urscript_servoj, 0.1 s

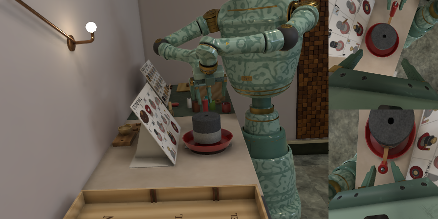R joints 70 43 -93 125 80 -83 51, 363 -103 178, 13 23 -96, 85 -52 -1, 42. L joints 83 12 -79 57 136 -112 -55, 528 42 271, -30 -29 -91, -70 71 1, 110. Torso joints 367. Base. Camera 1510 770 603, -67 -68 -30, -68 72 -10
servoj([1.2298, 0.7496, -1.6260, 2.1862, 1.4020, -1.4513, 0.8911]) # right
rq_move(158) # right
servoj([1.4521, 0.2088, -1.3706, 0.9872, 2.3699, -1.9515, -0.9624]) # left
rq_move(0) # left
set_torso([0.367])
set_base([0.000, 0.000, 0.0000])

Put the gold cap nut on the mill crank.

servoj([1.2902, 0.7592, -1.6098, 2.2307, 1.4817, -1.4950, 0.9262]) # right
set_base([0.000, 0.000, 0.0001])
